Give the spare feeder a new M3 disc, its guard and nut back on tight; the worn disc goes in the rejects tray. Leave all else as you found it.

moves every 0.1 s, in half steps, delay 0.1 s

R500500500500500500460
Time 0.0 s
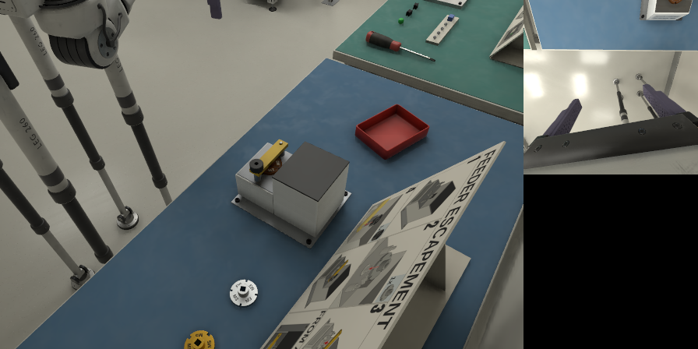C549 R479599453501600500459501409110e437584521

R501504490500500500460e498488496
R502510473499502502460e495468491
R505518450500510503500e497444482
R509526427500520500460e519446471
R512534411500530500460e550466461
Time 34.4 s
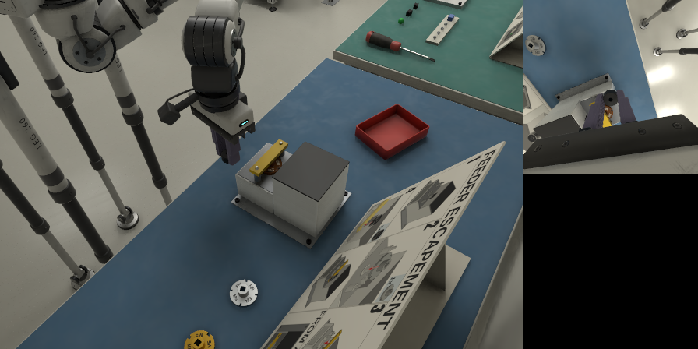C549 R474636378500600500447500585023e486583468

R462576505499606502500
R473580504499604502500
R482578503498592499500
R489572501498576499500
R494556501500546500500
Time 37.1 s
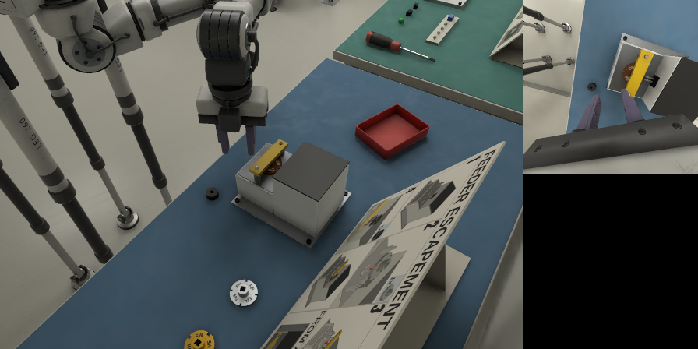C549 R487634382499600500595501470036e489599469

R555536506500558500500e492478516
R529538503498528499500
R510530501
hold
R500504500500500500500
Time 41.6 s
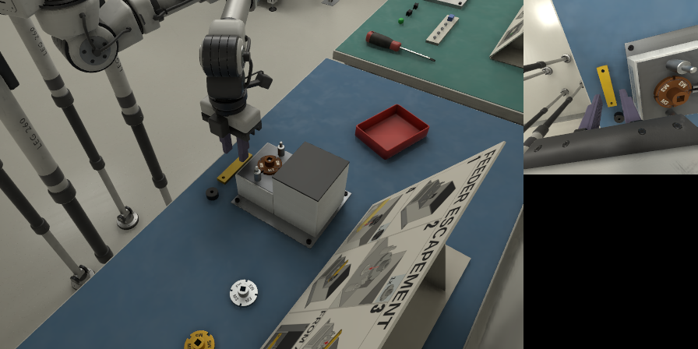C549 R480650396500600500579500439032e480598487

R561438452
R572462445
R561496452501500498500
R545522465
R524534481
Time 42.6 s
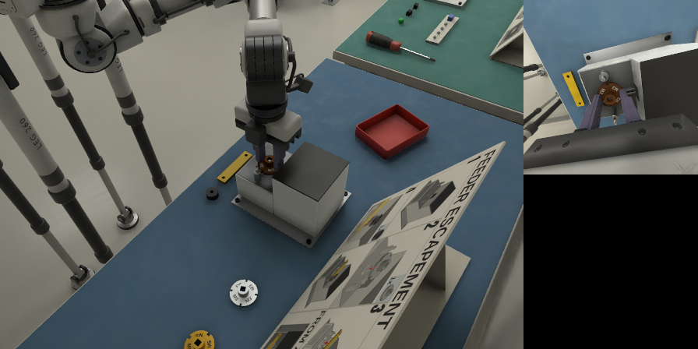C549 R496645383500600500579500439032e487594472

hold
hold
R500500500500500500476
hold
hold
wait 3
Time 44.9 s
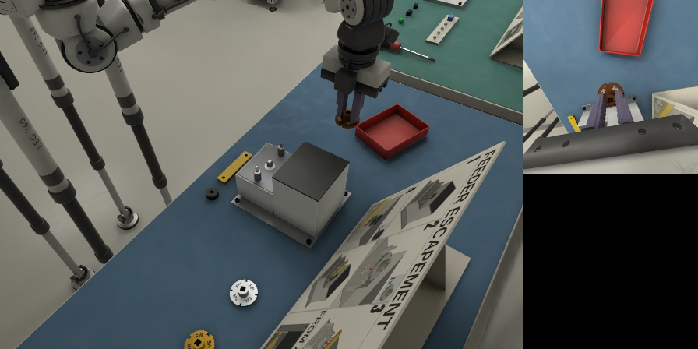C549 R538635404499600500579500439018e485590475

R589548543
R586548543
R580546538
R568540531
R550530521
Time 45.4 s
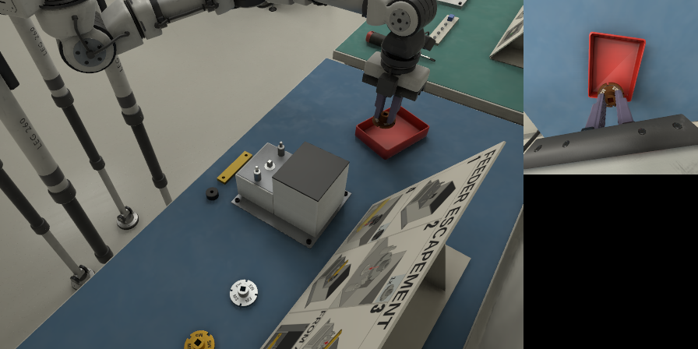C549 R559647415499600500579500439018e488597470

R531520513
R513508506
hold
hold
hold
hold
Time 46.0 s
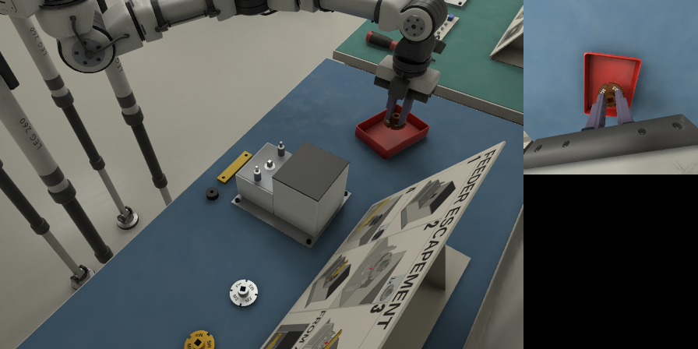C549 R565650417500600500579500439018e490599466

R499512502
R499524502
R497538503
R496540502
R496534502
R499524502
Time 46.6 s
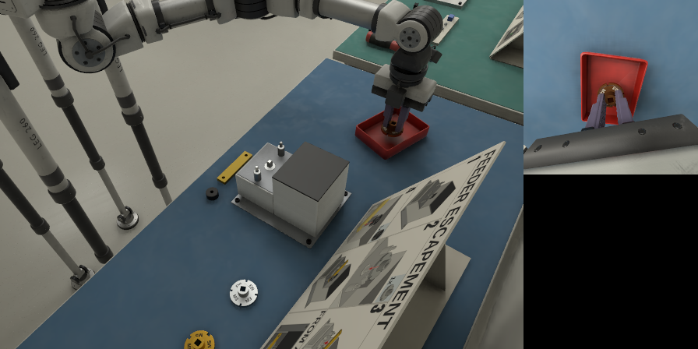C549 R565658418500600500579500439018e490603468

R500512500
hold
hold
R500500500500500500515
R500500500500500500514
hold
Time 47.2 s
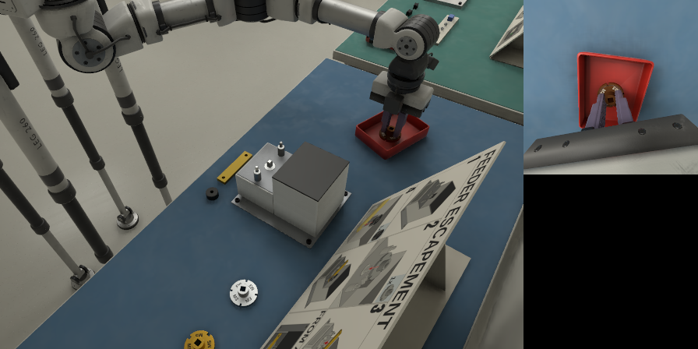C549 R564660418500600500579500439020e490604468

hold
hold
hold
R500490500
R500472500
R497446495
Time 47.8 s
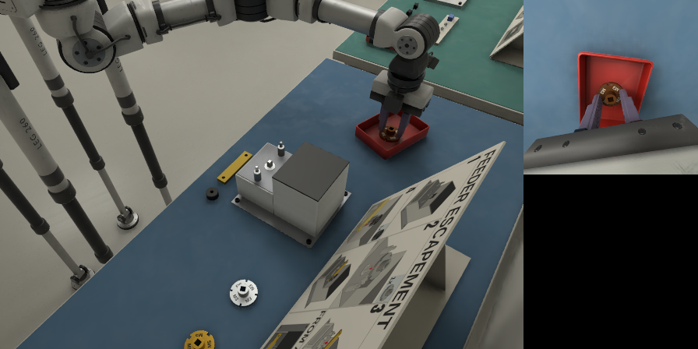C549 R564659418500600500579500439032e490604468

R487426484
R471420466500496500500
R453428448500494500500
R440440432500492500500
R432452425500490500500
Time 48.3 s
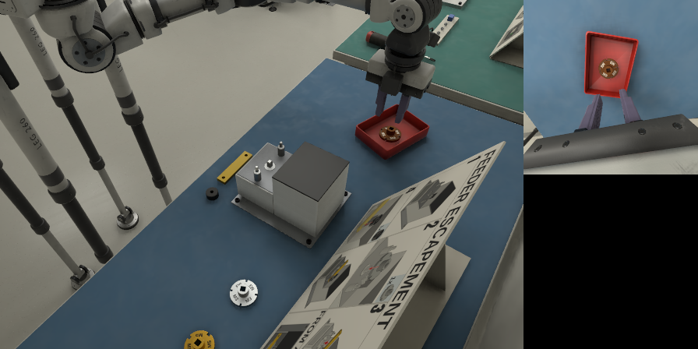C549 R557641409501600500581500441032e489595467

R429462420500488500500
R427470419502488501500
R426474417500488503500
R425478414499488502500
R424484416499488502500
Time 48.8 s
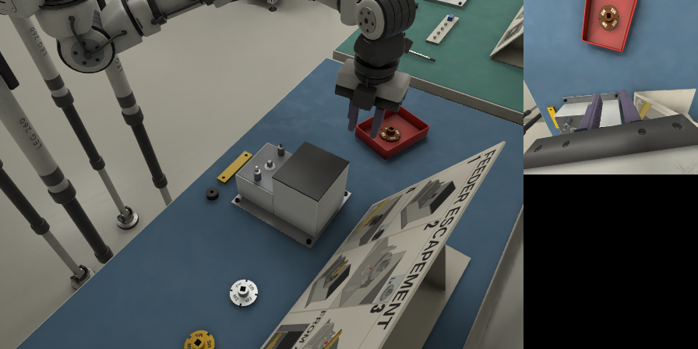C549 R537632386500600500587500451032e489588461

R424488416500488500500
R424492416500488500500
R424496413500488500500
R425500414500488500500
R425502414500490500500
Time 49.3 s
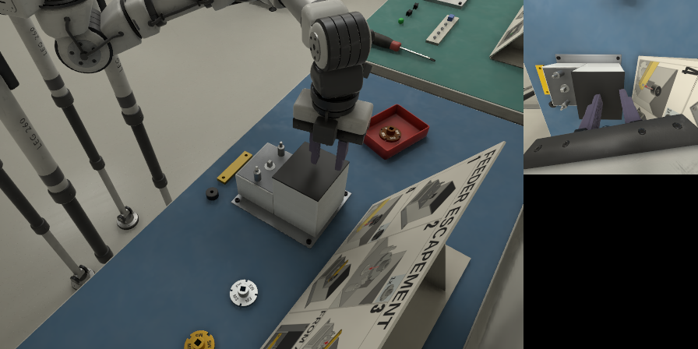C549 R517630364501600500592500461032e490584449

R424506416499490502500
R424512416499488502500
R426518417500488500500
R426524417500488500500
R427532419500488500500
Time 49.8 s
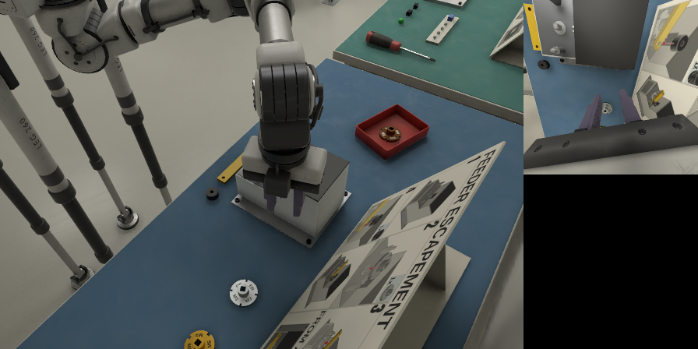C549 R498634342500600500596500471032e490584431

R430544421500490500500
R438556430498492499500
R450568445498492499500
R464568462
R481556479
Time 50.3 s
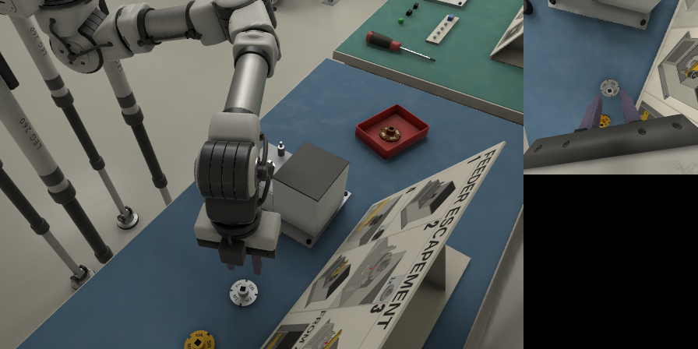C549 R484649326500600500598500478032e488590416

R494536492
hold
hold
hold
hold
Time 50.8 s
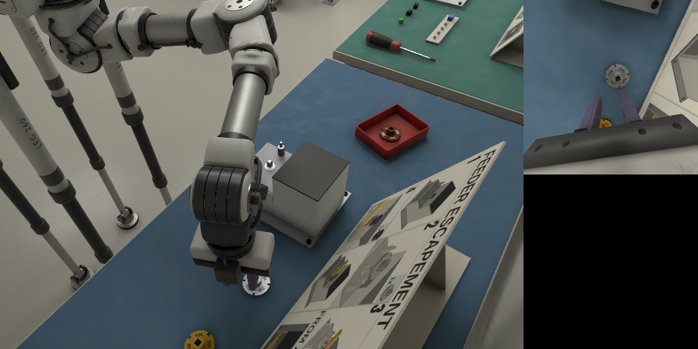C549 R483653325500600500598500478032e489592415

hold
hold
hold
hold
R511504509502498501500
